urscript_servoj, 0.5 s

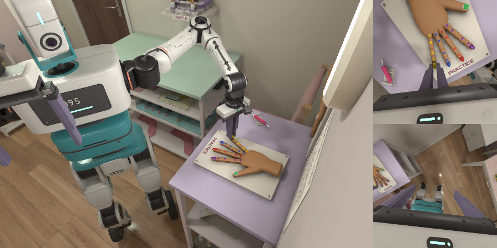R joints 151 9 -114 76 -30 98 -122, 372 -26 422, 0 0 -100, 0 -100 0, 128. L joints 76 125 -93 126 88 -73 14, 179 520 47, 0 0 -100, 22 -98 0, 11. Torso joints 380. Base. Camera 751 183 739, -70 18 -69, 32 94 -9
servoj([2.6340, 0.1520, -1.9839, 1.3192, -0.5272, 1.7145, -2.1294]) # right
rq_move(0) # right
servoj([1.3230, 2.1866, -1.6291, 2.2048, 1.5326, -1.2759, 0.2430]) # left
rq_move(232) # left
set_torso([0.380])
set_base([0.000, 0.000, 0.0000])

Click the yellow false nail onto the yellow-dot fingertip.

servoj([1.3171, 2.1739, -1.6548, 2.1933, 1.5173, -1.2486, 0.2541]) # left
rq_move(237) # left
set_base([0.000, 0.000, -0.0004])
